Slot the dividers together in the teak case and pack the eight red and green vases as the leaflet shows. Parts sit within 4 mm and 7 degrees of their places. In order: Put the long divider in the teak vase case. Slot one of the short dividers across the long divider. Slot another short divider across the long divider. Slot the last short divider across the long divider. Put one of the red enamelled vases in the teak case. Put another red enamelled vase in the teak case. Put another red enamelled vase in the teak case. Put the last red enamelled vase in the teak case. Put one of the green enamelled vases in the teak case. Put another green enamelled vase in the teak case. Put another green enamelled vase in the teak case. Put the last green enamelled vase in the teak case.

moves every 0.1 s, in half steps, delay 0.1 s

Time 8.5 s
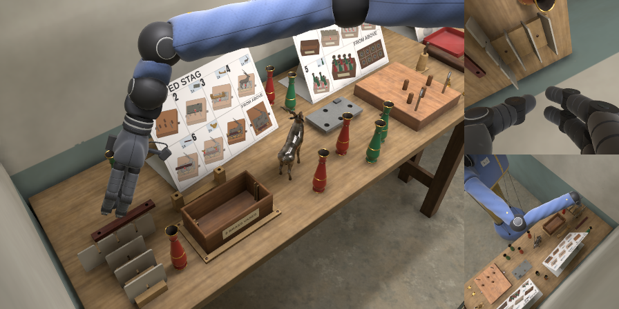C544 R422680392464582456529465411009t500482676i515514677m485514677e556603470

R459570526534462512500i500504501m500504501
R466572521530464510500
R475576516526472508500
R483580510519480506500e467510452
R492564503511490504500
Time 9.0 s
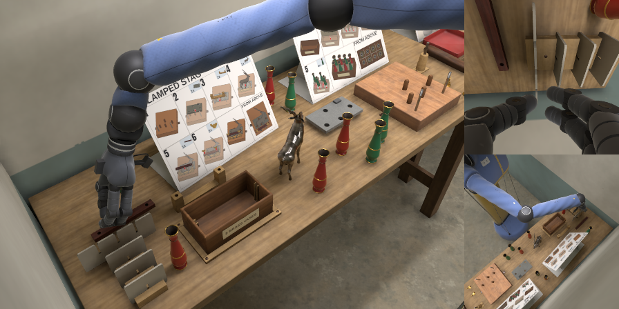C544 R413698399468589467557490418011t500482676i515516678m485516678e543598458

R499542498506496501500
R502520499
hold
hold
hold
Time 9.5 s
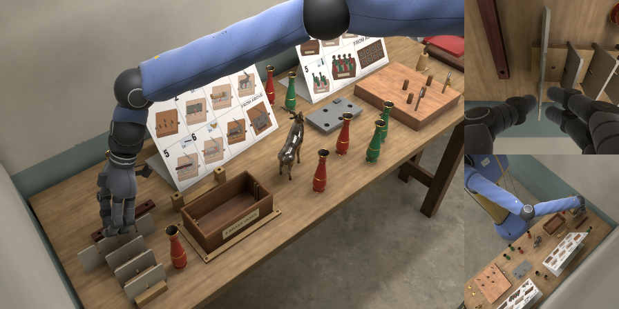C544 R411708400469590469561494421012t500482676i515516678m485516678e540600453

hold
hold
R501496494
R502496493
hold
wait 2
